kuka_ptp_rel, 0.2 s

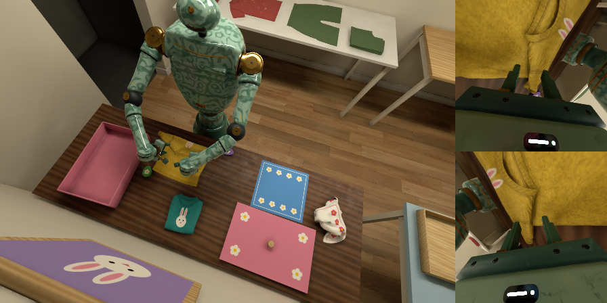R joints 64 15 -79 56 132 -124 5, 427 -121 57, -56 5 -83, 81 -17 -56, 44. L joints 66 9 -83 51 133 -122 4, 426 85 57, -57 -5 -82, -81 -17 57, 44. Torso joints 385. Base. Camera 811 346 1124, -42 -10 -90, -32 95 5

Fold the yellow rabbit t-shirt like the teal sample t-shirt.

R: PTP_REL {A1 0.00, A2 0.05, A3 -0.02, A4 0.17, A5 0.00, A6 0.02, A7 0.11}
L: PTP_REL {A1 -0.01, A2 0.21, A3 0.00, A4 0.32, A5 0.02, A6 0.02, A7 0.09}
